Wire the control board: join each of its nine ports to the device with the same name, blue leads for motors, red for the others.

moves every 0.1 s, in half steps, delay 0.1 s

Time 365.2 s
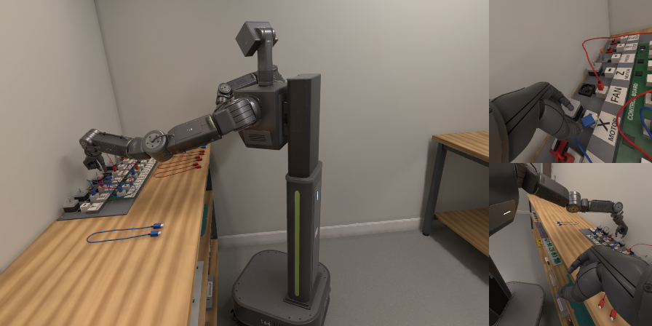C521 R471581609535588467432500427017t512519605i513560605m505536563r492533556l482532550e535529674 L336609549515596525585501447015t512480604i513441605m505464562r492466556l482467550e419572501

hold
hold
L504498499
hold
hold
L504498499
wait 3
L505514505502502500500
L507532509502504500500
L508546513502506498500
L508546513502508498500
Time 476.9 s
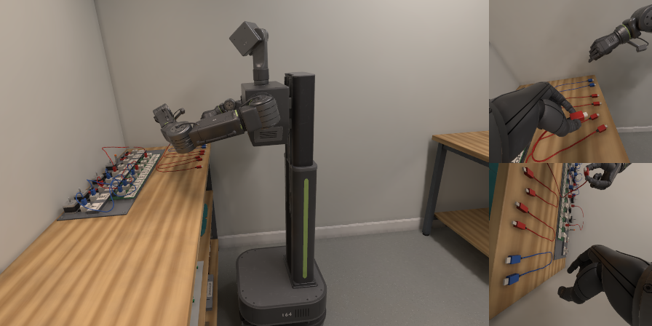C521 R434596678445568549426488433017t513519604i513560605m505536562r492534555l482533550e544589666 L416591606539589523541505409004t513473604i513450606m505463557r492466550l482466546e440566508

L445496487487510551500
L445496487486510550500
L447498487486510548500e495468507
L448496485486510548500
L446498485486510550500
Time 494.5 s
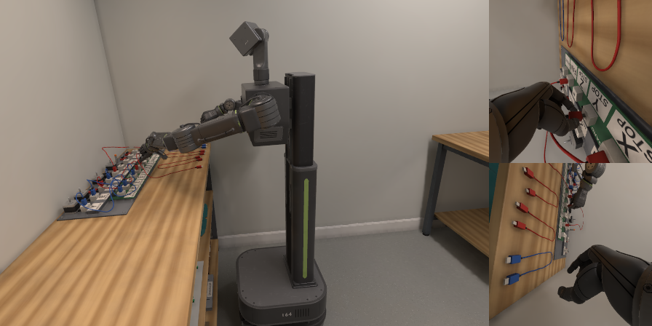C521 R434596678445568549426488433017t513519604i513560605m505536562r492534555l482533550e544589666 L362617594425567496509503400001t510470603i515451606m505462554r492464547l481465543e442571516

L501506494508492499500t509469484i506532480
L501508496506492499500
L501508496506494499500
hold
hold
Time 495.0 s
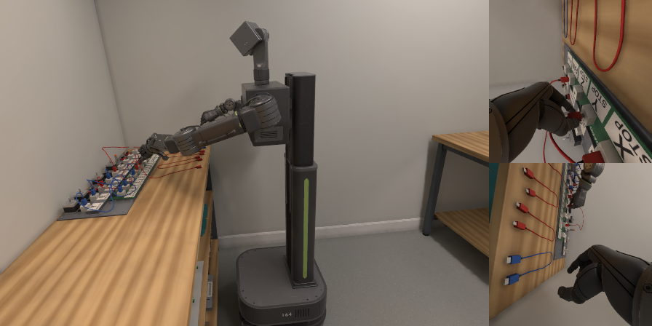C521 R434596678445568549426488433017t513519604i513560605m505536562r492534555l482533550e544589666 L362617593426567496513508401001t510471604i514451605m505462553r492464547l481465543e442573516

L499506496500498500500
Lt510469483
hold
hold
L501508494506496501500
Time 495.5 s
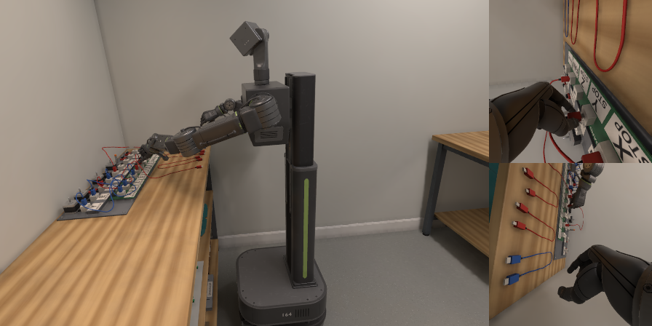C521 R434596678445568549426488433017t513519604i513560605m505536562r492534555l482533550e544589666 L362617593425567496514509401001t510470603i514451605m505462553r492464547l481465543e443574516

L501508494510494504500
L499510494510494504500
L499510494508496501500t511469484i507532481
L499512494504496501500
L497514493504496501500
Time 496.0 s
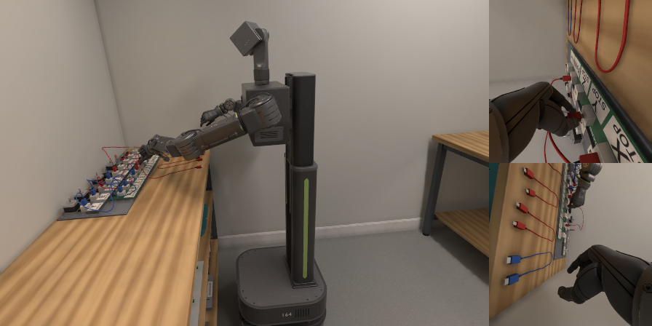C521 R434596678445568549426488433017t513519604i513560605m505536562r492534555l482533550e544589666 L362617593424565497516514402001t510470603i513451605m505462553r492464547l481465543e444577515

L497514493504496501500
L497514493504496499500
L497516493502496498500
L497516495502496498500
L497518495
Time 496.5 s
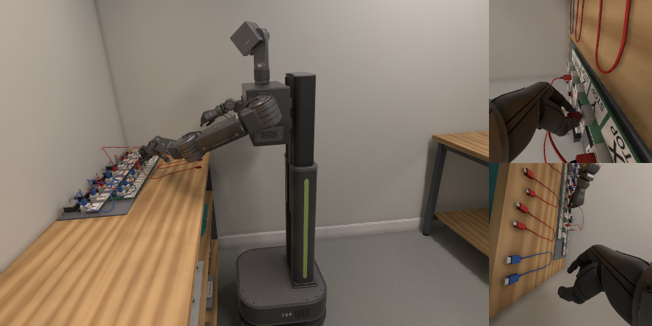C521 R434596678445568549426488433017t513519604i513560605m505536562r492534555l482533550e544589666 L363618593424565497518517403001t511470604i513451605m505462553r492464547l481465543e444579514

L497518495
L497518493t512469483
hold
hold
L497512495493498493500
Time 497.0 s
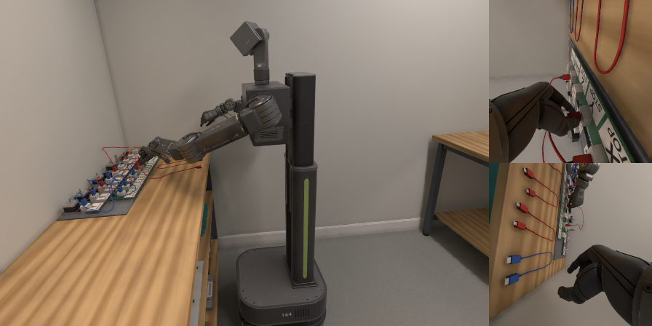C521 R434596678445568549426488433017t513519604i513560605m505536562r492534555l482533550e544589666 L362619593424565497518517403001t511470603i513451606m505462553r492464547l481465543e445580515

L496512497489496490500
L496514497490498488500
L497514495493498493500
hold
hold
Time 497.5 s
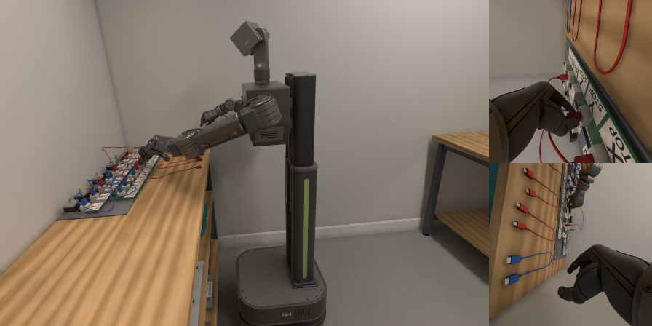C521 R434596678445568549426488433017t513519604i513560605m505536562r492534555l482533550e544589666 L362619593427568494519512403001t510470603i513451606m505462553r492464547l481465543e444576517

L497510495498498498500
L499504496t513469483
L499502496
L499500496
L499496496
L501494496
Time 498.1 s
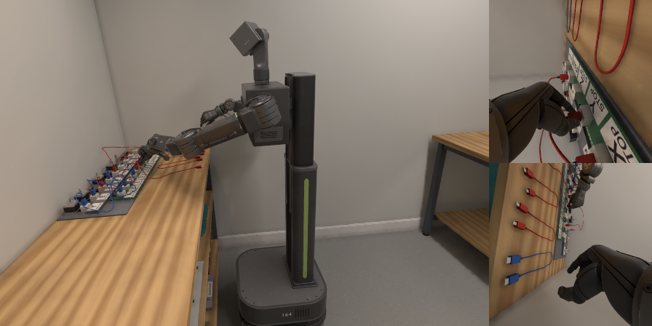C521 R434596678445568549426488433017t513519604i513560605m505536562r492534555l482533550e544589666 L362618593428569493520511403001t512471604i513451605m505462553r492464547l481465543e443576517

hold
hold
hold
Lt509475488i505525487
Lt503491497i501509497
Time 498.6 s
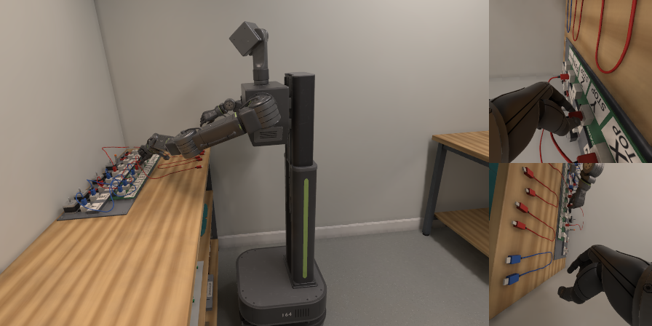C521 R434596678445568549426488433017t513519604i513560605m505536562r492534555l482533550e544589666 L362618593428569493520510403002t513471604i514451606m505462553r492464547l481465543e443575516

Lt500501500i500499500
Lt500501500i500499500
Lt501502500i500499500
Li500499500
Lt500505500i499496499m500500501r500501501l500500501
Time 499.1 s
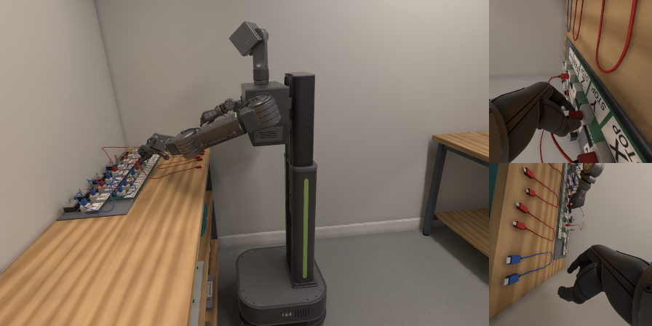C521 R434596678445568549426488433017t513519604i513560605m505536562r492534555l482533550e544589666 L362618593428569493520510403005t513473604i513448606m505462553r492464547l481465543e443575516

Lt499506500i499494499m500500502r500501504
Lm500501506r500501503l501502503
Li500498500m500501503r500502503l500501503
Lm500501505r500502503l501502503
Lm500500504l501501503
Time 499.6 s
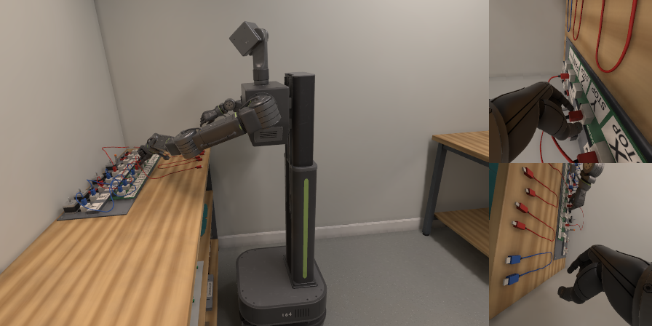C521 R434596678445568549426488433017t513519604i513560605m505536562r492534555l482533550e544589666 L362618593428569493520511403014t513479604i513442605m505463557r492466551l482466546e443575516

L507494497m500500504r500500502
L524478500
L543458497m500500502r500500501l500500501
L561438488r500500501l500500501
L570426471
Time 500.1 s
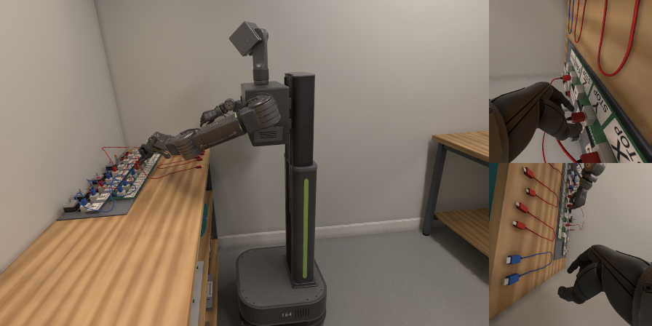C521 R434596678445568549426488433017t513519604i513560605m505536562r492534555l482533550e544589666 L366614593428569493520511403014t512479604i513442605m505464562r492467554l482467549e443576511

L577416450r500499501
L581412430503498496500e499474394
L582422412508494489500
L577440401515488480500
L569464400521484471500
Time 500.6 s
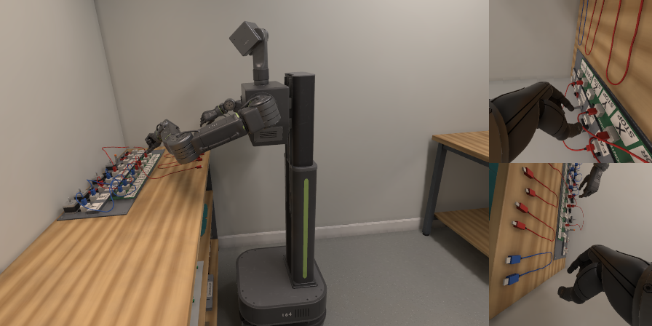C521 R434596678445568549426488433017t513519604i513560605m505536562r492534555l482533550e544589666 L381599582430571493522513403014t512479604i513442605m505464562r492466555l482467550e443572491

L561482403526482466500
L556492406526480464500
L554496408526480464500
L554498410526480464500
L552498409528480464500
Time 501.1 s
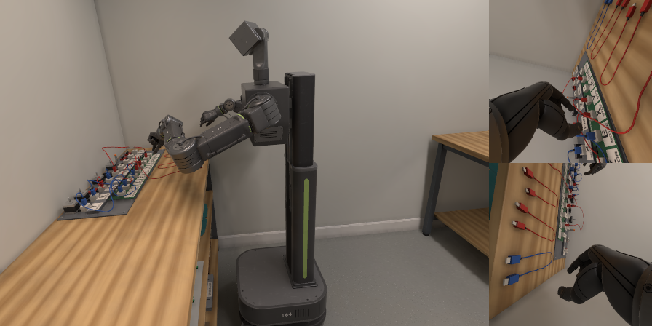C521 R434596678445568549426488433017t513519604i513560605m505536562r492534555l482533550e544589666 L393596564448585499538522410014t512479604i513442605m505464562r492466555l482467550e451575472

L552500407528480464500
L552500407528480464500e563496411
L552500407526480464500
L552500407526480464500
L552500407528480464500
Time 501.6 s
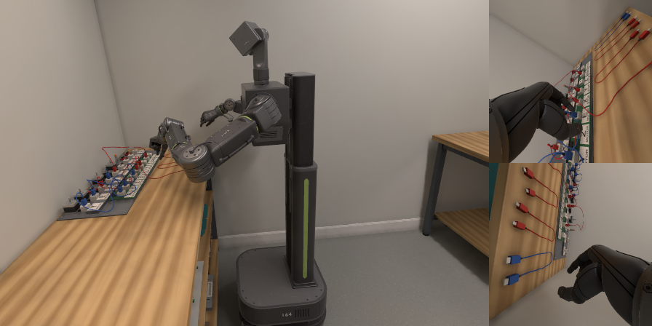C521 R434596678445568549426488433017t513519604i513560605m505536562r492534555l482533550e544589666 L402596548467594509553527420014t512479604i513442605m505464562r492466555l482467550e461575458

L552502407528480464500
L552502407528480464500
L552502407528480464500
L552500407528480464500
L552500407528480464500
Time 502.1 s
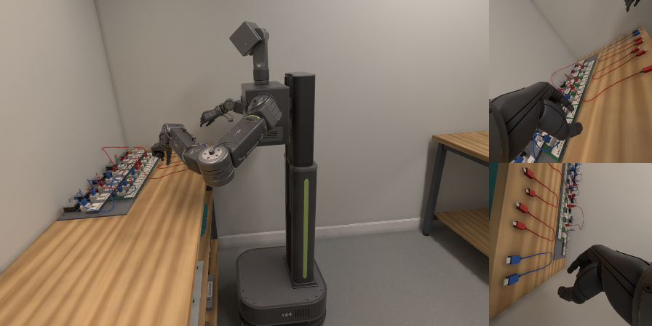C521 R434596678445568549426488433017t513519604i513560605m505536562r492534555l482533550e544589666 L414597529489596526571526435014t512479604i513442605m505464562r492466555l482467550e481570441

L552502407528480464500
L552502407528480464500
L554502410528480464500
L554502410526480464500
L554504410526480464500
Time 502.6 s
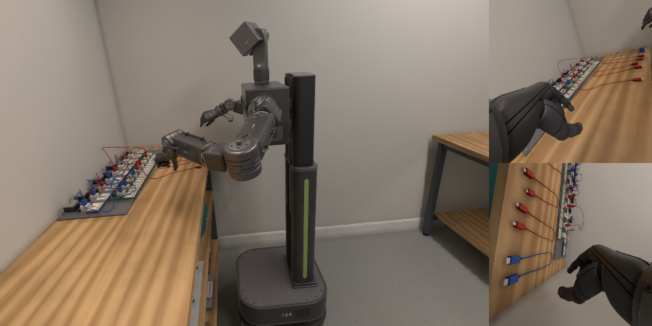C521 R434596678445568549426488433017t513519604i513560605m505536562r492534555l482533550e544589666 L425597511507589544585518450014t512479604i513442605m505464562r492466555l482467550e501561432

L552502409526482466500
L549502415526482468500
L545502422525484470500
L537502435520486475500
L531500448518488479500
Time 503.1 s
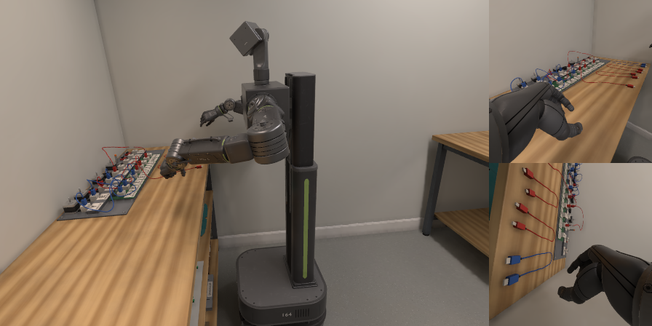C521 R434596678445568549426488433017t513519604i513560605m505536562r492534555l482533550e544589666 L434597496519579559592506462014t512479604i513442605m505464562r492466555l482467550e513551430

L520500467
hold
L505500495
hold
hold
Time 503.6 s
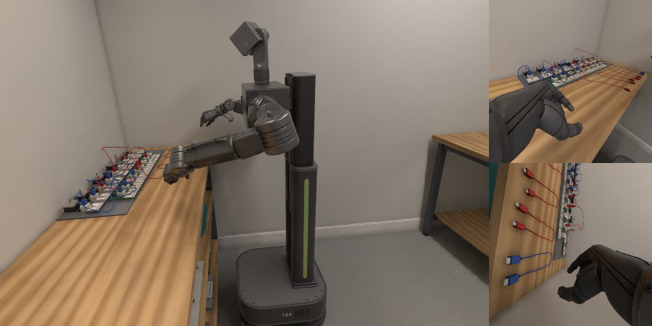C521 R434596678445568549426488433017t513519604i513560605m505536562r492534555l482533550e544589666 L438597489522572566595500468014t512479604i513442605m505464562r492466555l482467550e517546430

hold
hold
hold
L500502502
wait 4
B500501496
B499504484
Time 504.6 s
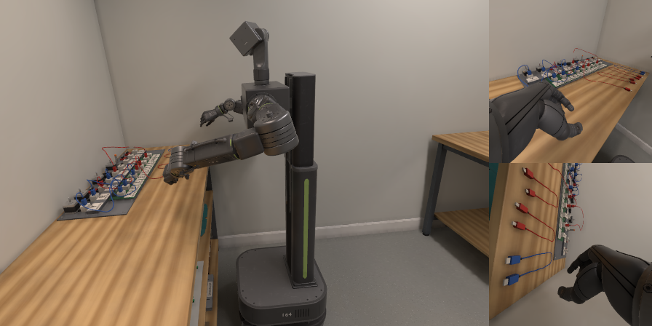C521 R434596678445568549426488433017t513519604i513560605m505536562r492534555l482533550e544589666 L438598489522572566595500467014t512479604i513442605m505464562r492466555l482467550e517546430

B497509466
B496513449
B495516438
B495518432
B495518431
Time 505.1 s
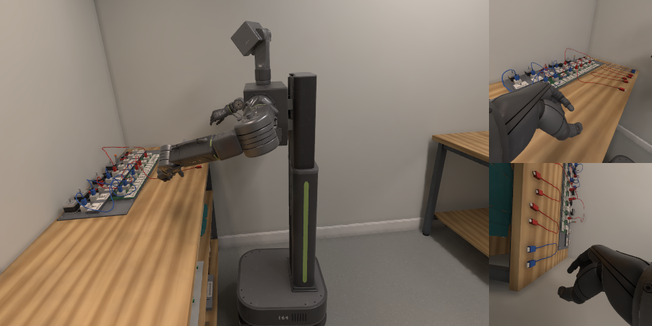C521 R452596685452568555418488444017t513519604i513560605m505536562r492534555l482533550e559589658 L431598497531572562590500455014t512479604i513442605m505464562r492466555l482467550e502546428

B496517435
B496514446
B497510461
B499505479
B499502488
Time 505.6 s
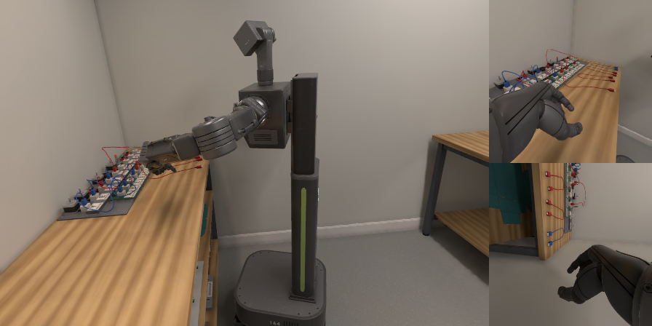C521 R481595690464568564408488462017t513519604i513560605m505536562r492534555l482533550e581589642 L423598510543572555578500438014t512479604i513442605m505464562r492466555l482467550e477547428

B497501482
B494501465
B492502449
B491503437
B490503431
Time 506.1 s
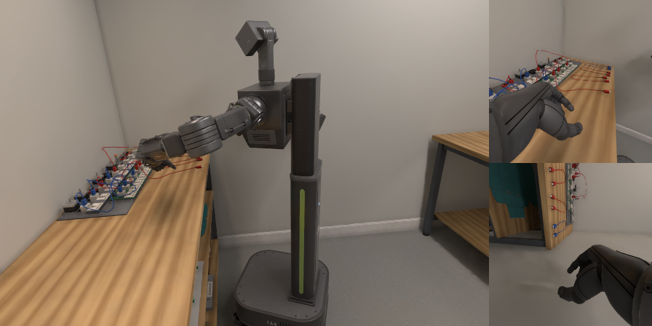C521 R497596693471568567405488471017t513519604i513560605m505536562r492534555l482533550e592589635 L421598520548572550572500430014t512479604i513442605m505464562r492466555l482467550e467546433

B490503431
B490503438
B492502449
B494501464
B498501481
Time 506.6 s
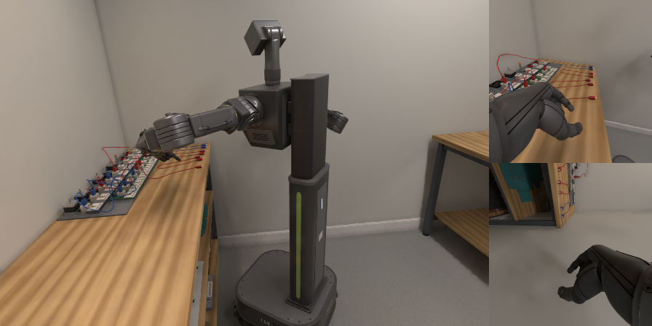C521 R535596694487568572401488493017t513519604i513560605m505536562r492534555l482533550e614589616 L422598543558572538554500416014t512479604i513442605m505464562r492466555l482467550e447547447

B500501488
B503501480
B505501462
B507502445
B507503434
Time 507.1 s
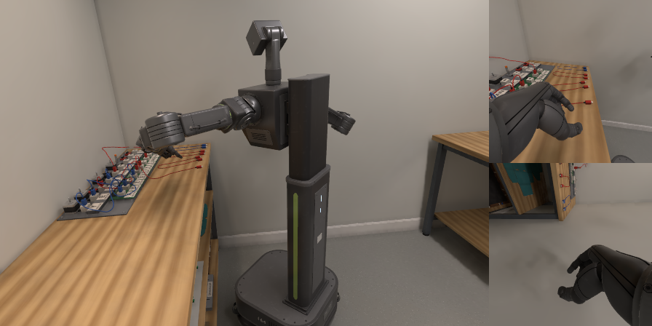C521 R550596693494568573401488504017t513519604i513560605m505536562r492534555l482533550e622589606 L422598555562572532545500411014t512479604i513442605m505464562r492466555l482467550e435546459

B508503430
B508503432
B507502439
B506502451
L502498498 B504501467
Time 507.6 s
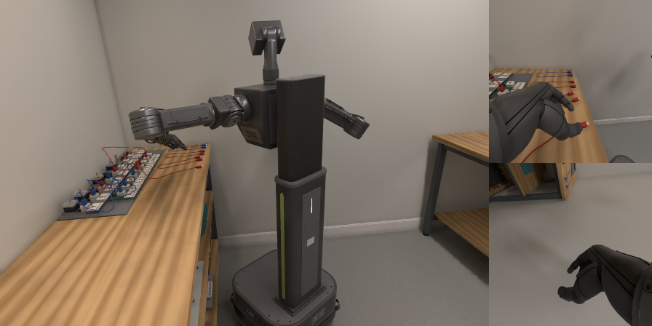C521 R581596687512568573404488526017t513519604i513560605m505536562r492534555l482533550e630589587 L424598583568572516523500403014t512479604i513442605m505464562r492466555l482467550e415547486

B502501485
hold
hold
hold
hold
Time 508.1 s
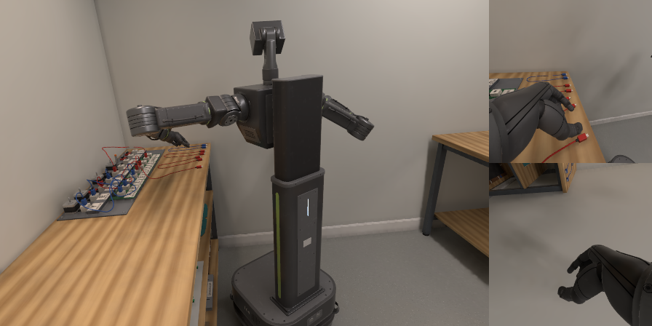C521 R586596686514568572405488530017t513519604i513560605m505536562r492534555l482533550e631589584 L425598587568572514519500402014t512479604i513442605m505464562r492466555l482467550e413546489

hold
L500530502
L497562504
L497590506
L495598507
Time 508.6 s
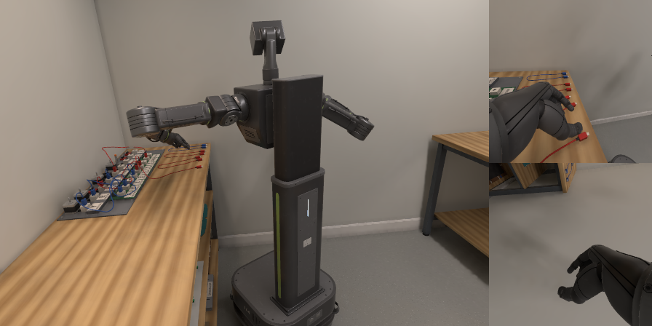C521 R586596686514568572405488530017t513519604i513560605m505536562r492534555l482533550e631589585 L425601588568572514519500402014t512479604i513442605m505464562r492466555l482467550e412548490

L497590506
L497576504
L498550502
hold
hold
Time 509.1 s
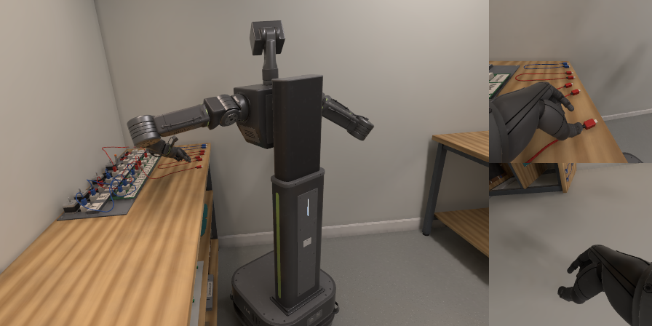C521 R586596686514568572405488530017t513519604i513560605m505536562r492534555l482533550e631589585 L424618589569572514519500402014t512479604i513442605m505464562r492466555l482467550e410556495

hold
hold
L514510498500496500500
L529522499498490500500
L539532498498488500500
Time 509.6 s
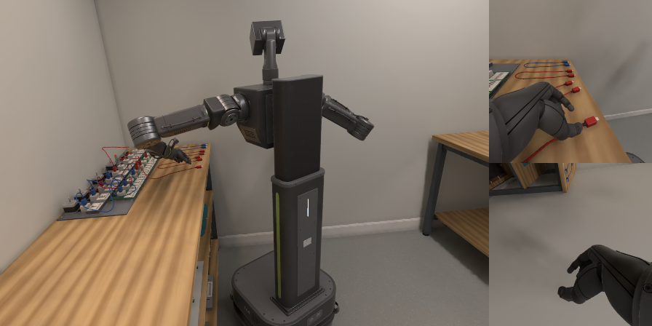C521 R586596686515568572405488530017t513519604i513560605m505536562r492534555l482533550e631589585 L425621589568572515521500402014t512479604i513442605m505464562r492466555l482467550e410557495

L540532501500488502500
L534530502
L528526505
L518518503
L512510502
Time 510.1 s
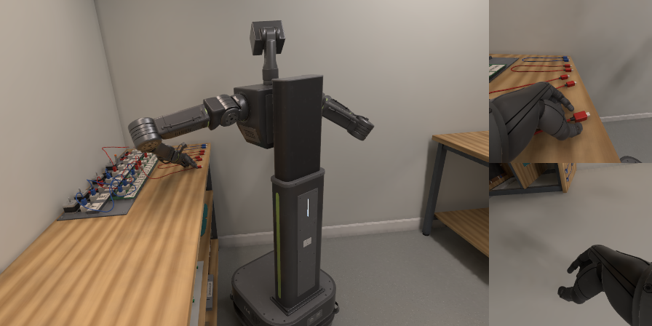C521 R586596686514568572405488530017t513519604i513560605m505536562r492534555l482533550e631589585 L431626590567572518526500403014t512479604i513442605m505464562r492466555l482467550e410559495

hold
hold
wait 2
L502502500500498498500t500497501i500505500
L504502503
Lt500496500i500505500
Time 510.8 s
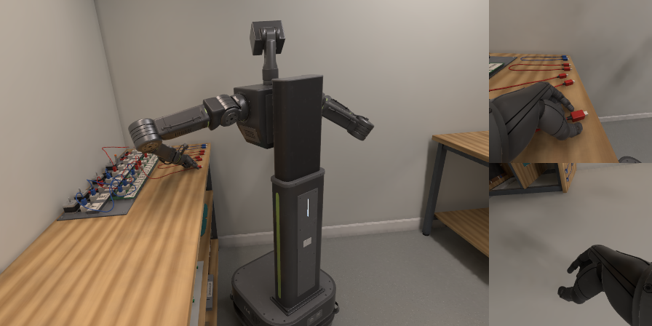C521 R586596686514568572405488530017t513519604i513560605m505536562r492534555l482533550e631589585 L432627590567572518526500404011t513478604i513444605m505464562r492466555l482467550e410560495

Lt500495500i500505500
L502502500t499494500i500505500
Li500505500
Lt499499500
L502498498t500494498i501505498m500500499
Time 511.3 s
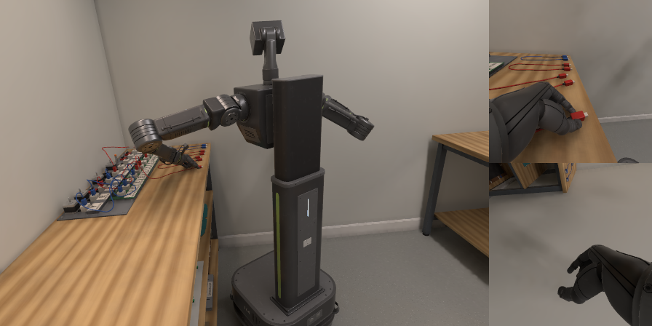C521 R586596686514568572405488530017t513519604i513560605m505536562r492534555l482533550e631589585 L433627590567572519527500404005t514474605i513450606m505464563r492466555l482467550e410560496

L502478498t500490496i502510496m500500497r500500497l500500498
L502456498t500488496i502510496l501500498
L500436500t500492498i501507498m500500497l501500498
L502434500t500495499i500504499m500500497r500500498l501500498
L500450500t501494498i501505498r500500498
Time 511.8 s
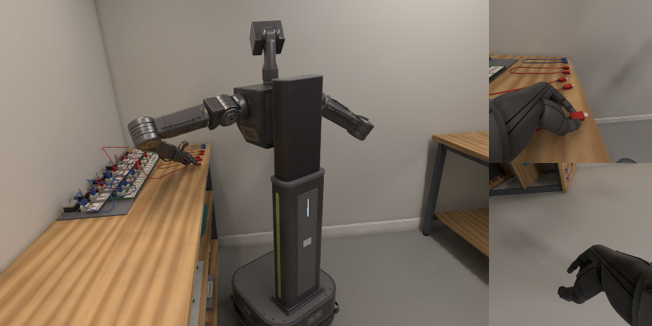C521 R586596686515568572405488530017t513519604i513560605m505536562r492534555l482533550e631589585 L433622590567572519527500404003t513473604i514451605m505464560r492466553l483467548e411557494

Lt501493498i501507498m500500497r500500498
Lt501494498i501506498r500499498l500499499
Lt500496499i500505499m500499499
hold
Lt501495499m500500501r499500500
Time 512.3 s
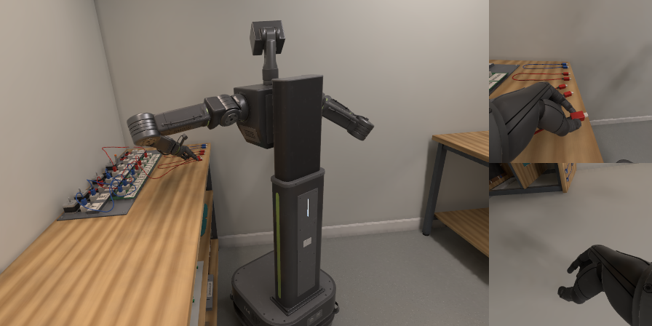C521 R586596686515568572405488530017t513519604i513560605m505536562r492534555l482533550e631589585 L433616590567572519527500404004t513473604i513450606m505463556r492465550l483467546e411554493

L502480500
L500444500
L500408500
L500386498
L502386498t500494499i501506498
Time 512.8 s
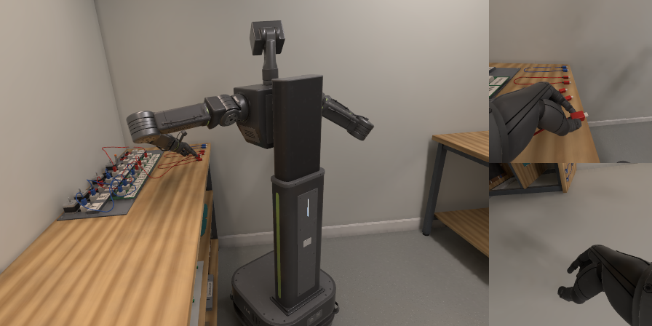C521 R586596686515568572405488530017t513519604i513560605m505536562r492534555l482533550e631589585 L433610591567572519527500404004t513473604i513450606m505463557r491466550l482466546e412551491

L502400498t500493498i501507497m500500499
L502426500t500492498i501508497r500499499l500499499
Lt501491497i501509497m500500498r500499498
Lt501490497m500500498l500500498
L500494500t501489497i501510497r500499498l500500498
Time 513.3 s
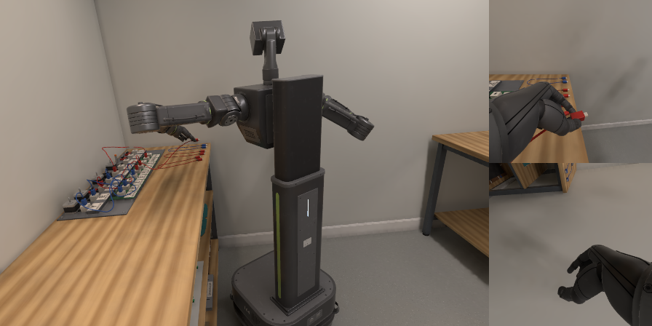C521 R586596686514568572405488530017t513519604i513560605m505536562r492534555l482533550e631589585 L433592591567572519527500404003t513473605i513451605m505463556r491465549l482466545e414544488

Lt501490497i502510496m500499498
Ll500499499
B501500500
B507496500
B516491500
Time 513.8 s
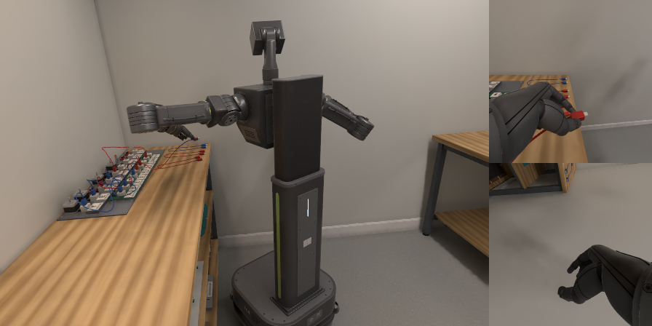C521 R586596686514568572405488530017t513519604i513560605m505536562r492534555l482533550e631589585 L433591591567572519527500404003t513472604i514451605m505462553r491464547l482465543e414544488

B520488500
L501502508498500500500t501492497i501508497 B515491500
Lt501495499i500505499l500500501
Lt501496499i500504499m500501502r500501501l501501502
Lm500501503r500501502
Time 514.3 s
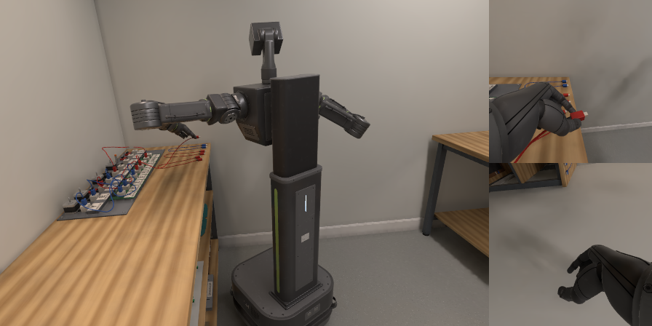C521 R585597695515568571405488530017t513519604i513560605m505536562r492534555l482533550e630589592 L432591600567572518527499404004t514473604i513450605m505462553r491464547l481465543e414544496

Lr500501502l501501502
Lm500500502
hold
hold
hold
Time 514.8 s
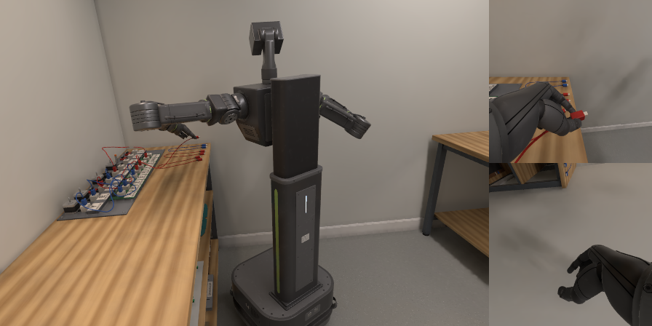C521 R585596693514568572405488530017t513519604i513560605m505536562r492534555l482533550e630589592 L432591598567572518527499404004t514473604i513450605m506463556r492465550l482466545e414544495

L498498498500500502500
L483494505498502510500
L465488516496502522500
L445480523497504532500
L434476530495504540500
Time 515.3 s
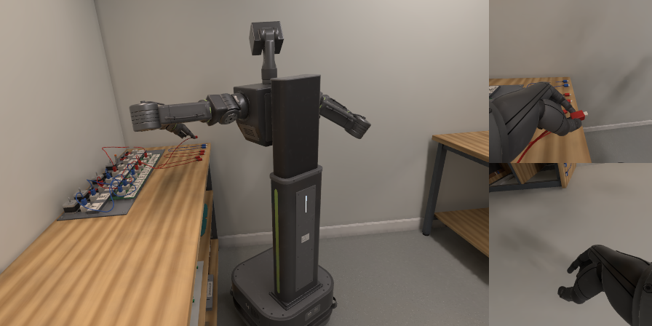C521 R585596693514568572405488530017t513519604i513560605m505536562r492534555l482533550e630589592 L430590599564575517526500403004t514473604i513450605m506463556r492465550l482466545e413544496

L428474531495504544500
L426474532495504544500t500495499i501506499r500500501
L426474532494502546500t500494498i501507498
L426476532494504546500t500493498i501508497m500500499r500500499l500500499
L428476533494504546500t500492498i501508497m500500498r500499498l500499499
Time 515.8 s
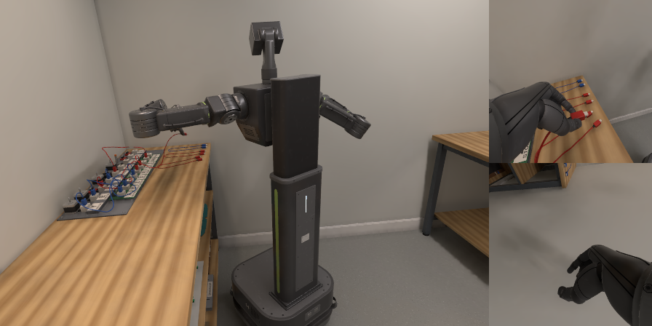C521 R585596693514568572405488530017t513519604i513560605m505536562r492534555l482533550e630589592 L414586605539591512522504403004t514473604i513451605m506463557r492465550l482466546e408552504

L428476533494504546500t501490497i502509497l500499498
L426478532494504546500t501489497m500500498r500499498
L426480532494504546500m500499498
L421486534492504545500i501510497
L419492535492504545500
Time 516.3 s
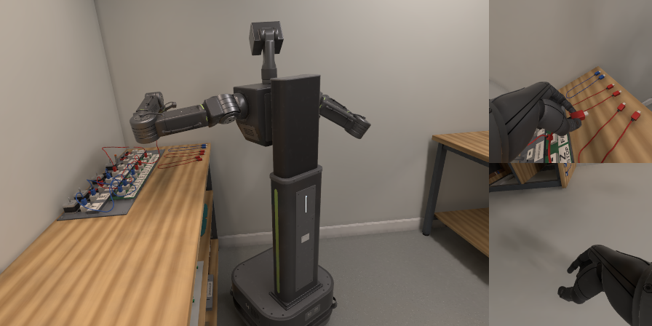C521 R585596693515568572405488530017t513519604i513560605m505536562r492534555l482533550e630589592 L398582612509599508518506402003t514472604i514451605m506462553r492464548l482465543e405558515

L415500536494504546500
L410508540494504546500
L404518541494506546500
L398526542494506546500
L393536545494506548500
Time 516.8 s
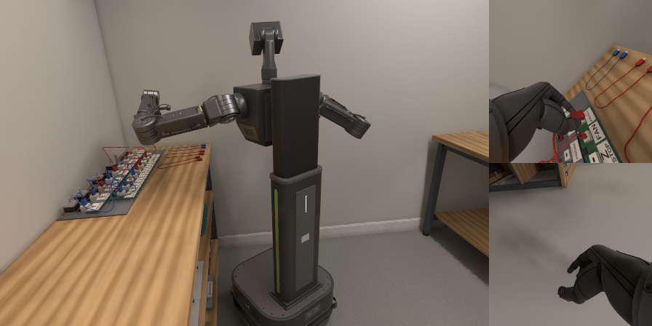C521 R585596693515568572405488530017t513519604i513560605m505536562r492534555l482533550e630589592 L381582619483598504514506401003t514472604i513451606m506462553r492464547l482465543e403562524

L387544546494504548500
L385550548494504548500e500520563
L383554547494504546500
L382558549494506546500
L385558548494506546500
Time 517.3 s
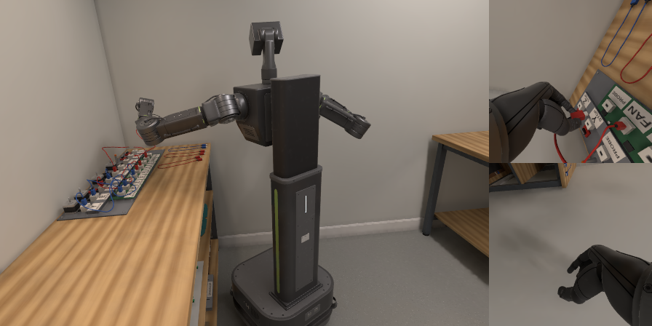C521 R585596693515568572405488530017t513519604i513560605m505536562r492534555l482533550e630589592 L357590628454589501509506401003t514472604i513451606m506462553r492464547l482465543e403566536

L391562545495506542500
L404562539496504538500
L430566529497504530500
L455568517
L476566508498502512500
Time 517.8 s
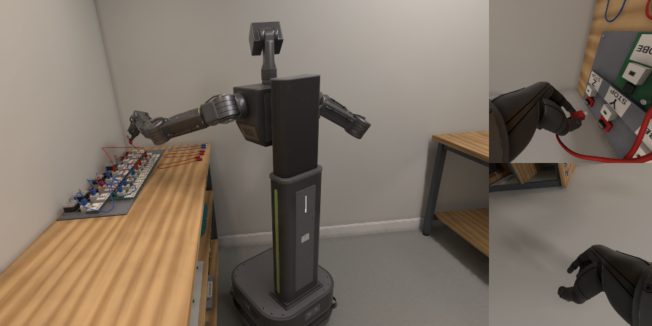C521 R585596693515568572405488530017t513519604i513560605m505536562r492534555l482533550e630589592 L336602637433574499505504400003t514472604i513451606m506462553r492464547l482465543e405570552

L492560501
L498542500t500492498i502509497l500500499
L502524498t499495499i501506498
L500510498t499496499i500505498m500501502r500501501l500500501
Lr500501502l501501502
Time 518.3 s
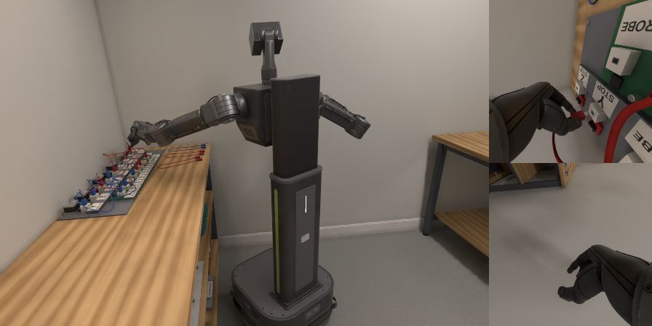C521 R585596693515568572405488530017t513519604i513560605m505536562r492534555l482533550e630589592 L333612639429571499504503400004t514473605i514451606m506462553r492464547l482465543e408574557

Lt500495499m500501503
Lr500500502l500500502
hold
hold
hold
